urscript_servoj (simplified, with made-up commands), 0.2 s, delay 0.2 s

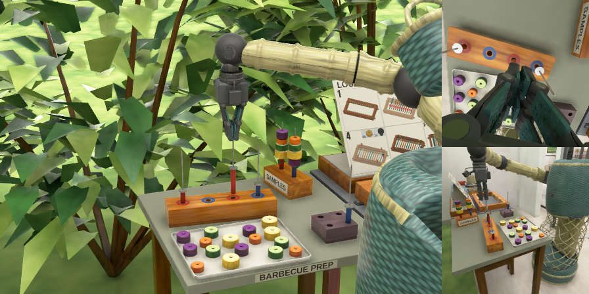R joints 107 8 89 68 105 97 -110, 824 148 242, 0 0 -100, -14 -99 0, 3. Torso joints 568. Camera -918 760 891, 89 -30 -35, -32 -95 -1
servoj([1.8590, 0.1321, 1.5599, 1.1949, 1.8312, 1.7015, -1.9264])
rq_move(249)
set_torso([0.568])

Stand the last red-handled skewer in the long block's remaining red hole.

servoj([1.8530, 0.1337, 1.5568, 1.2010, 1.8276, 1.6942, -1.9231])
rq_move(255)
